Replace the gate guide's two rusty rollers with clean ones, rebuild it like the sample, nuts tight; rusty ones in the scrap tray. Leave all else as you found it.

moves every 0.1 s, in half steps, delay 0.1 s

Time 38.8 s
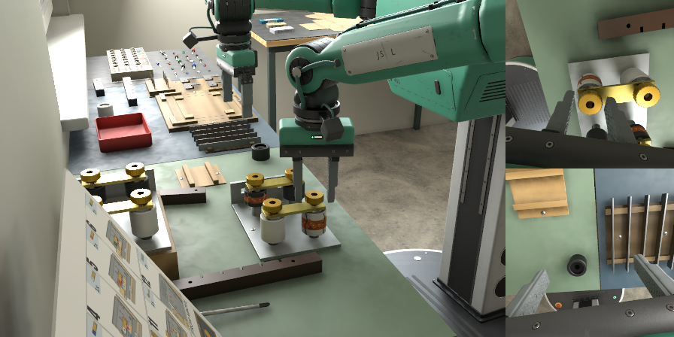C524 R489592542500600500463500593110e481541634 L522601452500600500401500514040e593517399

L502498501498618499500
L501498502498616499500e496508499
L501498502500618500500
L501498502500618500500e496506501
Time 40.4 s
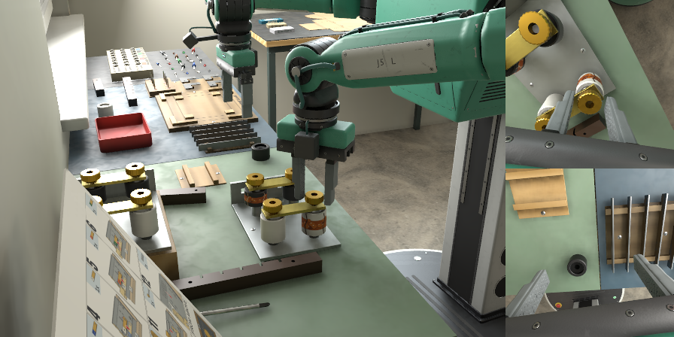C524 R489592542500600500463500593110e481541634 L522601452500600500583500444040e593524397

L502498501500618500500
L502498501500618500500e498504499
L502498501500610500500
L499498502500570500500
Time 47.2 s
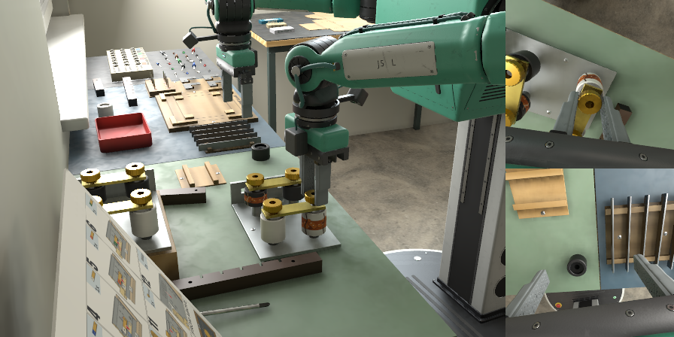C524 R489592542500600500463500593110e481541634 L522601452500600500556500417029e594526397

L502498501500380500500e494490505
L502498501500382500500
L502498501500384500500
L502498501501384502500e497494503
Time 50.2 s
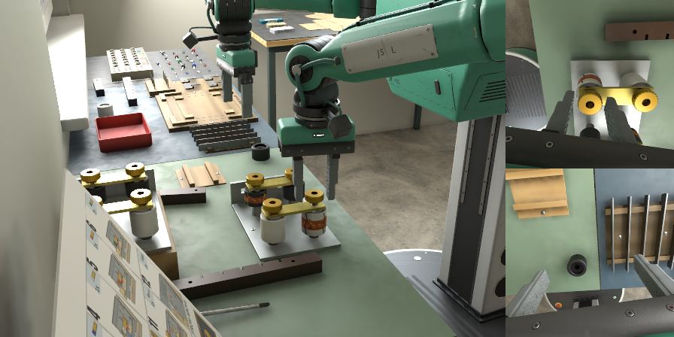C524 R489592542500600500463500593110e481541634 L522600452500600500400500502040e593517399

L501500502498616499500
L501498502498616499500e496508499
L502498501500618500500
L500498500500618500500e499508498
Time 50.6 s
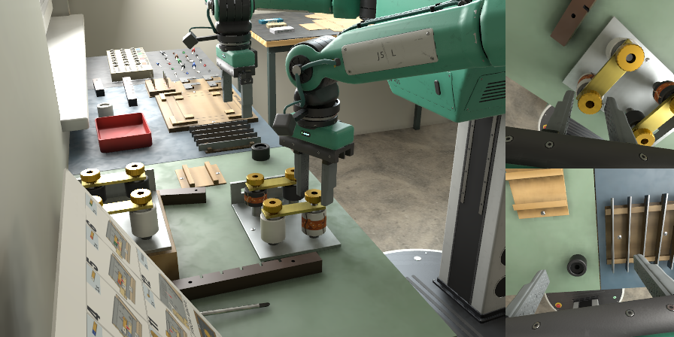C524 R489592542500600500463500593110e481541634 L522600452500600500438500578040e593519399

L502498501498618499500
L501498502498616499500e496506499
L502498501501616498500
L502498501501616498500e496506501
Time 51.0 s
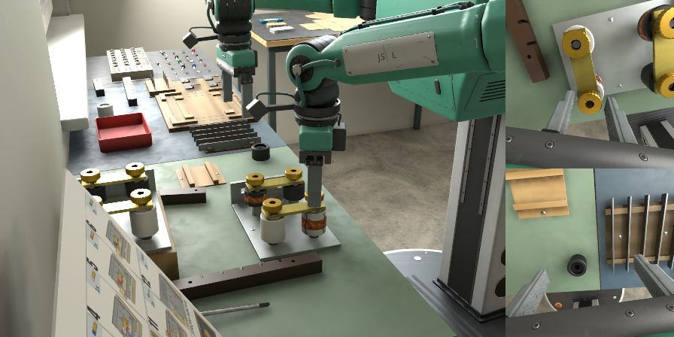C524 R489592542500600500463500593110e481541634 L522600452499600500522500598040e593521398

L502498501498616499500
L501498502498616501500
L501498502500616500500e499510498
L502498501500616500500
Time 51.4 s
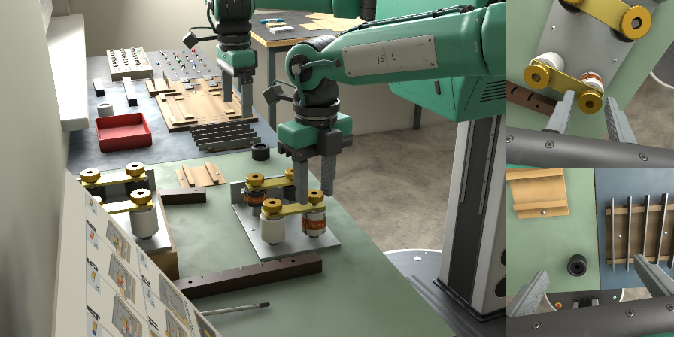C524 R489592542500600500463500593110e481541634 L522600452500600500590500544040e594523398

L500498500498618499500e496504501
L502498501498616499500
L501498502500616500500e496504501
L501498502500616500500
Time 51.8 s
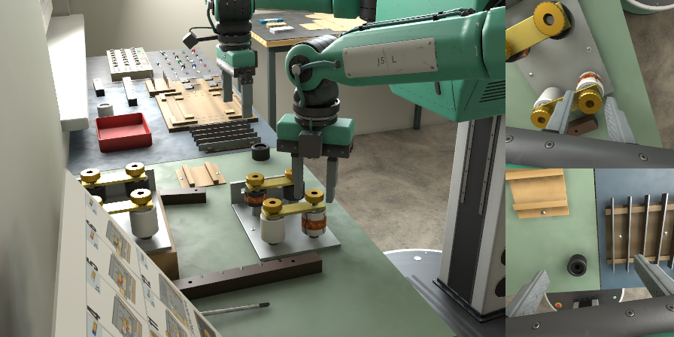C524 R489592542500600500463500593110e481541634 L522600452500600500591500459040e594524397

L501498502500616500500
L502498501500616500500e495504503
L500498500498610499500
L501498502500568500500
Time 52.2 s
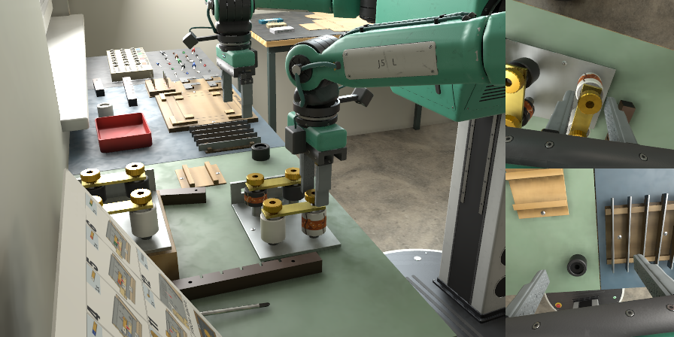C524 R489592542500600500463500593110e481541634 L522600452500600500526500403040e594525397

L501498502500524500500
L502498501
hold
L502498501500490500481
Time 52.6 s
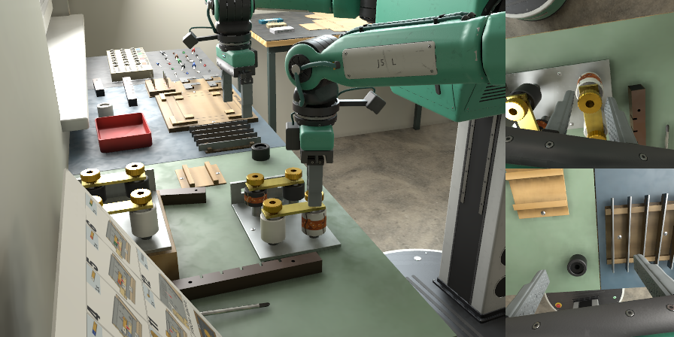C524 R489592542500600500463500593110e481541634 L522600452500600500495500400040e594526397

L502498501500450500500
L502498501500408500500e498494501
L502498501500388500500
L502498501500384500500e498494501
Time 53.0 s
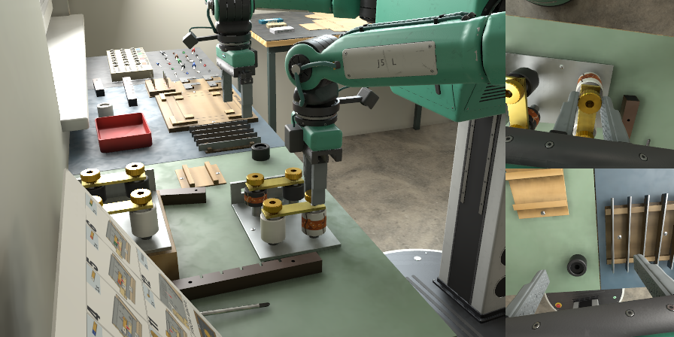C524 R489592542500600500463500593110e481541634 L522600452500600500542500409029e594525397

L502498501499384502491
L502498501499382502500e497490503
L502498501502384501500
L502498501502384501500e497492503
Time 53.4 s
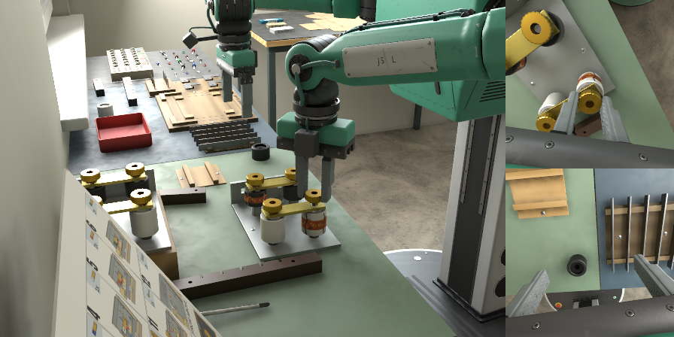C524 R489592542500600500463500593110e481541634 L522600452500600500594500465029e594524397

L502498501499384502500
L502498501499384502500
L502498501500384500500e495494503
L502498501500384500500
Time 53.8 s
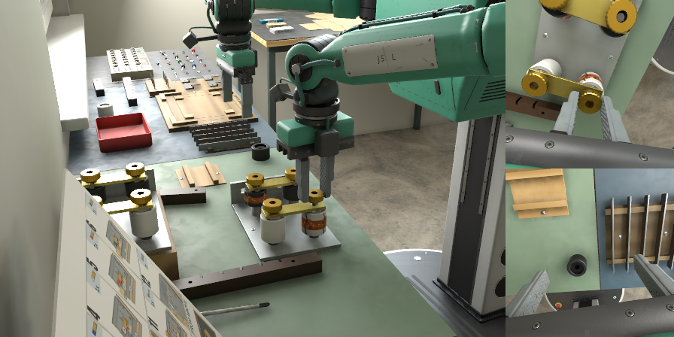C524 R489592542500600500463500593110e481541634 L522600452500600500587500550029e594523398

L502498501499382502500e497490503
L502498501499382502500
L502498501500384500500e494490505
L502498501500384500500
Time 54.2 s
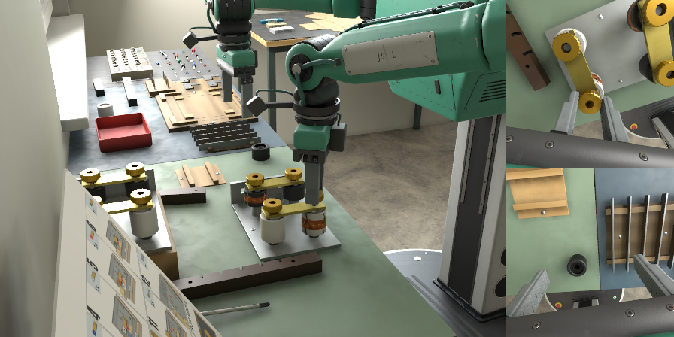C524 R489592542500600500463500593110e481541634 L522600452500600500516500599029e593521398

L502498501500382500500e497490503
L502498501499384502500
L502498501499384502500e497490503
L502498501500384500500
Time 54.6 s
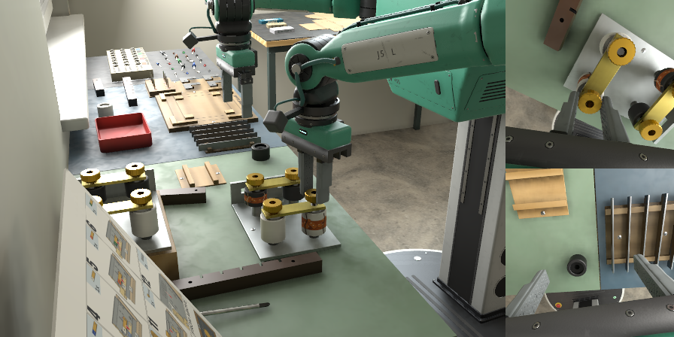C524 R489592542500600500463500593110e481541634 L522600452500600500434500575029e593519399

L502496501500382500500e494490505
L502496501499382502500
L502494501499382502500e496486505
L502492501502392501500
